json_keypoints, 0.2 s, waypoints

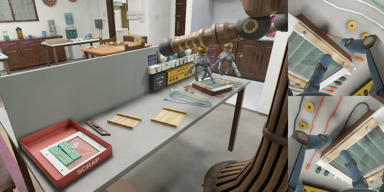R 474 -398 916, 0 0 -100, 25 97 0, 33, tips 0 -26 179, 142 0 161, 0 26 179, -144 0 159. L 539 -135 916, 1 0 -100, 25 97 0, 33, tips 0 26 179, 144 0 159, 0 -26 179, -145 0 158. Base. Camera -245 1143 1397, 69 -61 -39, -67 -74 -3
{"right": {"points": [474.7, -398.7, 1036.1, 467.7, -423.7, 916.0, 481.0, -372.8, 916.1], "thumb": [0.0, -26.2, 178.9], "index": [142.4, 0.1, 160.8], "middle": [0.0, 26.1, 178.9], "ring": [-144.3, -0.1, 159.2]}, "left": {"points": [538.0, -134.6, 1036.2, 545.5, -109.6, 916.1, 532.6, -160.5, 916.2], "thumb": [0.0, 26.1, 179.4], "index": [144.3, 0.1, 159.2], "middle": [-0.1, -26.1, 179.0], "ring": [-145.4, -0.1, 157.7]}, "base": [0.0, 0.0, 0.000]}

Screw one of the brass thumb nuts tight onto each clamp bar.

{"right": {"points": [470.8, -409.2, 1041.3, 463.9, -434.7, 921.3, 477.2, -383.7, 921.2], "thumb": [0.0, -26.3, 178.9], "index": [146.6, 0.1, 157.1], "middle": [0.0, 26.5, 179.1], "ring": [-146.4, 0.0, 157.4]}, "left": {"points": [541.6, -124.4, 1040.3, 548.6, -98.8, 920.4, 535.6, -149.7, 920.3], "thumb": [0.0, 25.9, 179.4], "index": [146.3, 0.0, 157.9], "middle": [-0.2, -26.4, 178.9], "ring": [-145.1, -0.1, 158.2]}, "base": [0.0, -0.1, 0.000]}
